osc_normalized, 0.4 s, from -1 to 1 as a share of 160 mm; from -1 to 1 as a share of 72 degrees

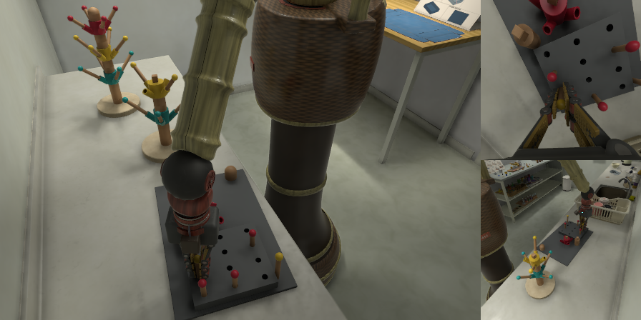R 421 606 60, 3 -1 -100, -98 18 -3, 10. Base. Camera 385 1003 697, -11 -75 -65, -99 15 -1

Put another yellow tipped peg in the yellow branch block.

[-0.019, -0.041, 0.351, 0.024, 0.010, -0.075, 1.00, 0.000, 0.000, 0.000]
